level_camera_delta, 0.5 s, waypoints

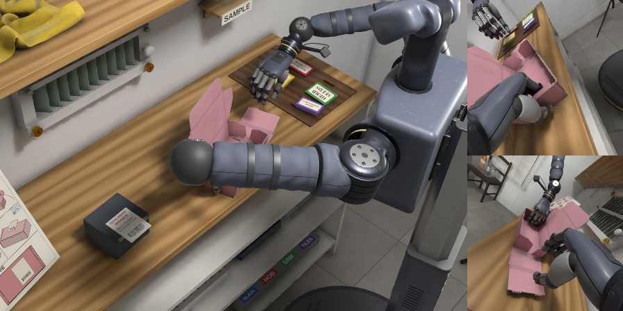R 159 1305 1555, -23 93 -30, -56 -37 -74, 46, tips 15 14 124, 21 75 125, 4 76 125, -12 76 122, -27 78 109. L 23 1387 1277, 0 100 0, -51 0 -86, 3, tips 16 -37 125, 22 -56 126, 4 -55 125, -12 -54 121, -28 -54 109. Base. Camera 2268, 3 70 71, 100 -5 0

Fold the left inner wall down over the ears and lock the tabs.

R506537521497497502496t500504501i500500501m500500501r500500500l500500500 L500500500500500500497t500472487i498518492m501507496r501503499l500499501 B500500500
